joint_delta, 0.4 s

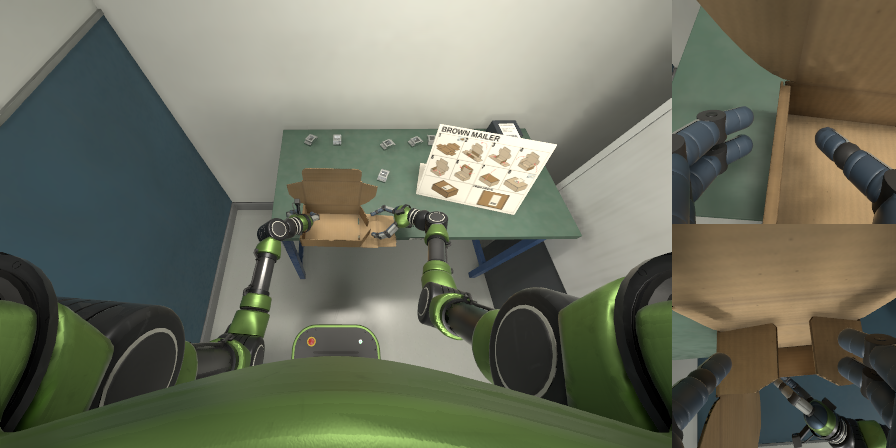R joints 17 12 59 73 -59 150, 557 -158 44, -1 85 -53, -100 -1 0, 78, tips 0 -48 146, 12 47 147, -12 48 147. L joints -5 -5 94 47 -52 61, 581 128 81, 70 2 -71, 1 -100 -2, 45, tips 0 32 145, 12 -30 147, -12 -30 146. Torso joints 746. Base. Head 0 62. Camera 97 -1 912, 47 0 -88, 0 -100 0

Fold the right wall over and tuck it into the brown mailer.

R500500500500500500501t500500500i500500500m500500500 L464540550404363701511t500506500i500493500m500494500 B500500500
